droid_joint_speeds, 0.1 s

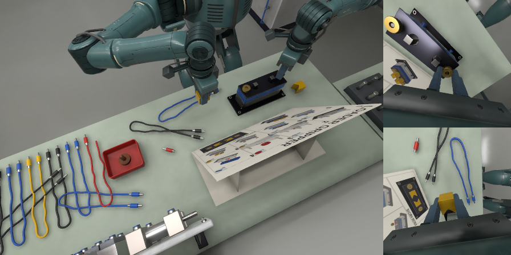R joints 104 58 -83 117 -75 103 -29, 385 -234 149, 1 0 -100, -100 -1 -1, 31. L joints 98 29 -84 109 100 -97 -67, 395 69 114, 1 0 -100, -52 85 0, 24. Torso joints 242. Base. Camera 693 -378 667, -39 13 -91, 40 92 -4

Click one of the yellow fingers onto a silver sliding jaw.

[0.00, 0.00, 0.00, 0.00, 0.00, 0.00, 0.00, 1.00, -0.11, -0.01, 0.13, 0.00, -0.08, -0.10, -1.99, 1.00, -0.001, 0.000, 0.000, 0.00]
